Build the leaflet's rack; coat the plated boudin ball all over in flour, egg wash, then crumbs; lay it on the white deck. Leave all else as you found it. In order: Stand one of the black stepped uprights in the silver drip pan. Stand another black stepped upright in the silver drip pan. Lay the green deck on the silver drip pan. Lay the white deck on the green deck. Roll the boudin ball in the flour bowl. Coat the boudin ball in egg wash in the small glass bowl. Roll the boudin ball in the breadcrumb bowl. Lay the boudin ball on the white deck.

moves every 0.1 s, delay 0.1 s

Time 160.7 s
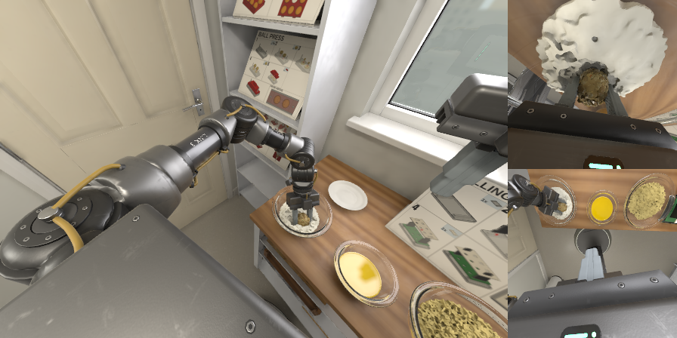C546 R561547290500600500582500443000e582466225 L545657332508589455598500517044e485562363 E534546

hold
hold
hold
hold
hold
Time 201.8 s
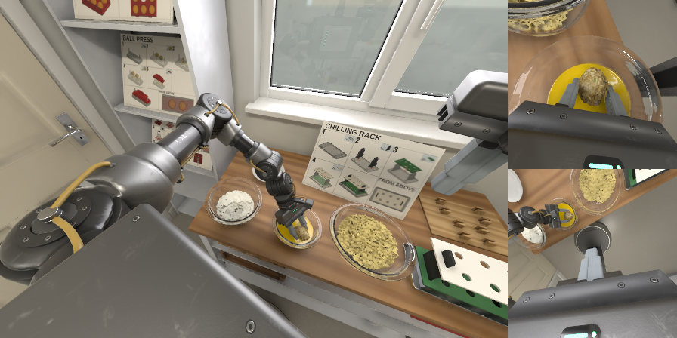C546 R561547290500600500582500443000e582466224 L542656320540578452423500436044e466562369 E534546

hold
hold
hold
hold
hold
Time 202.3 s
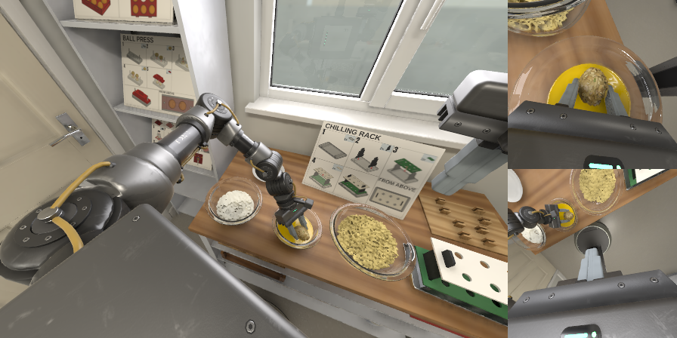C546 R561547290500600500582500443000e582466224 L542656320540578452423500436044e466562369 E534546

hold
hold
hold
hold
hold
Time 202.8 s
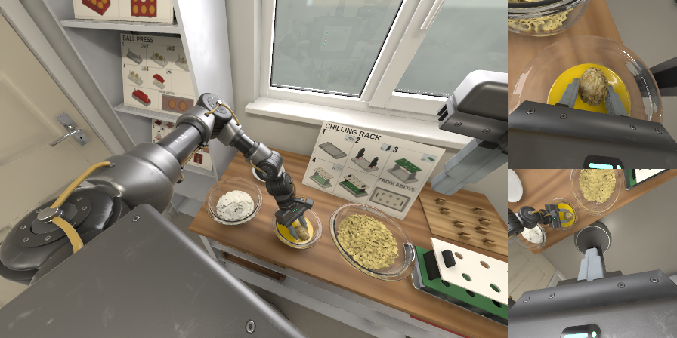C546 R561547290500600500582500443000e582466224 L542656320540578452423500436044e466562369 E534546

hold
hold
hold
hold
hold
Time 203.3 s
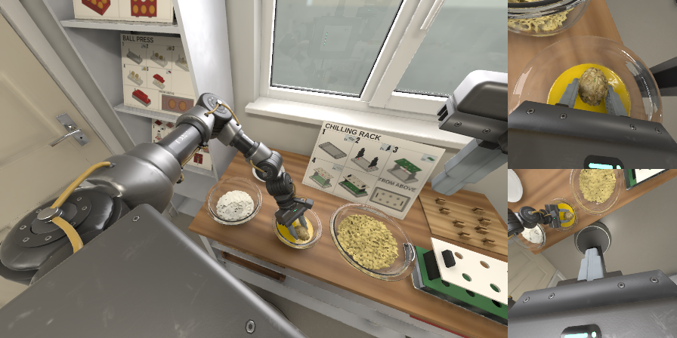C546 R561547290500600500582500443000e582466224 L542656320540578452423500436044e466562369 E534546

hold
hold
hold
hold
hold
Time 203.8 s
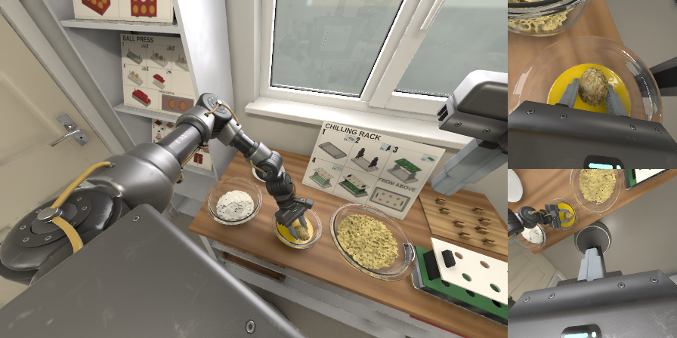C546 R561547290500600500582500443000e582466224 L542656320540578452423500436044e466562369 E534546

hold
hold
hold
hold
hold
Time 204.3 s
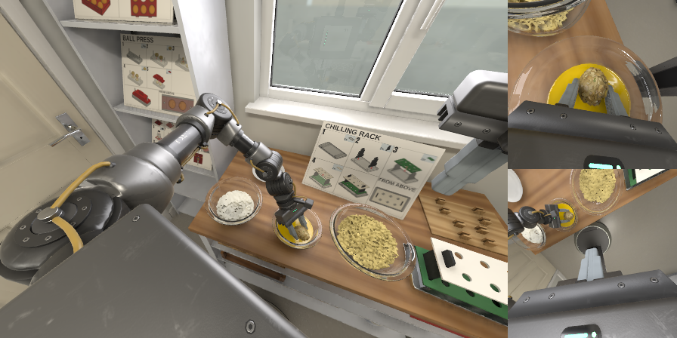C546 R561547290500600500582500443000e582466224 L542656320540578452423500436044e466562369 E534546

hold
hold
hold
hold
hold
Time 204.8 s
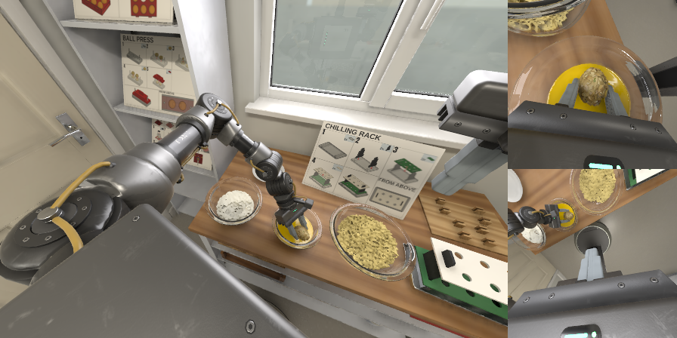C546 R561547290500600500582500443000e582466224 L542656320540578452423500436044e466562369 E534546

hold
hold
hold
hold
hold
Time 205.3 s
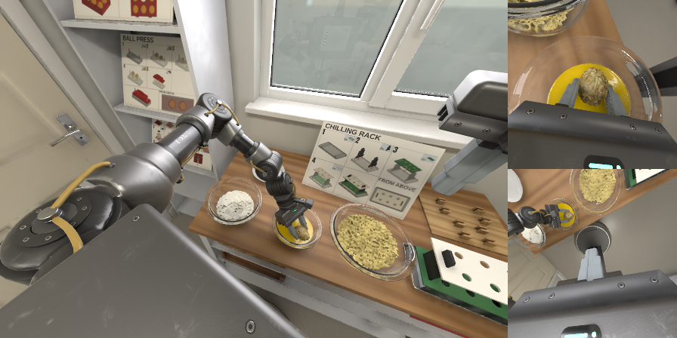C546 R561547290500600500582500443000e582466224 L542656320540578452423500436044e466562369 E534546

hold
hold
hold
hold
hold
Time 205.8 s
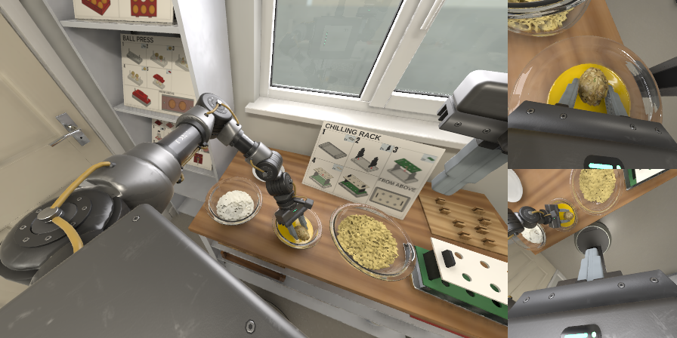C546 R561547290500600500582500443000e582466224 L542656320540578452423500436044e466562369 E534546

hold
hold
hold
hold
hold
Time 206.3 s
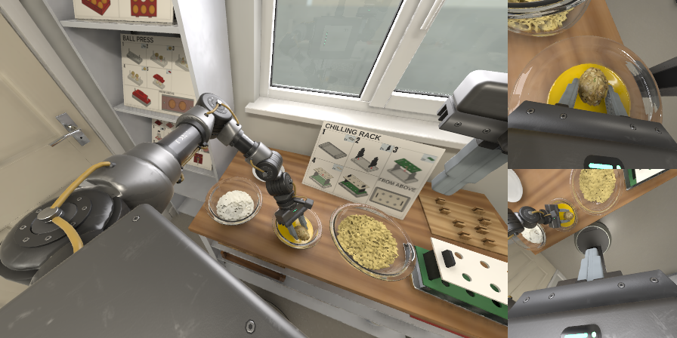C546 R561547290500600500582500443000e582466224 L542656320540578452423500436044e466562369 E534546

hold
hold
hold
hold
hold
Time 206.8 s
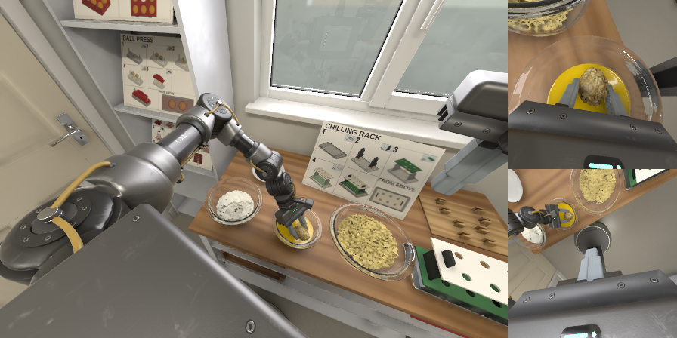C546 R561547290500600500582500443000e582466224 L542656320540578452423500436044e466562369 E534546

hold
hold
hold
L499499501501495502500
L499499502502491503500
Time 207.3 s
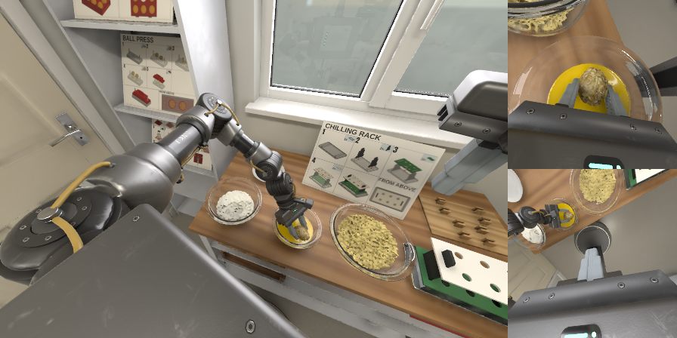C546 R561547290500600500582500443000e582466224 L542656320540578452423500436044e466562369 E534546

L498499504503486505500
L498499504503483505500
L497499505503482506500
L497499505503482506500
L497498505503482506500e507491499
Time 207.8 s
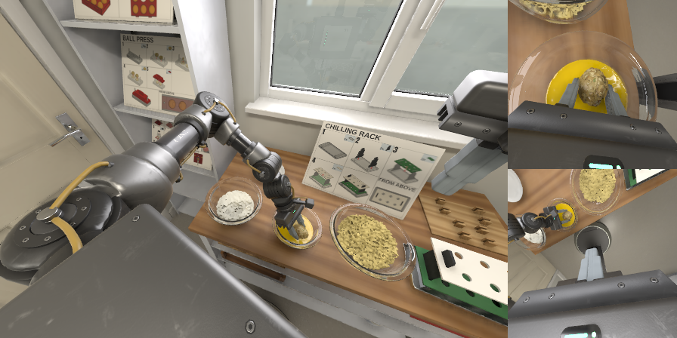C546 R561547290500600500582500443000e582466224 L541656322544584467443497418044e465561369 E534546

L497498504503481507500e510490499
L496498504504481507500e512492498
L496499505504481506500e513494497
L497499505503482505500
L497500504503481504500
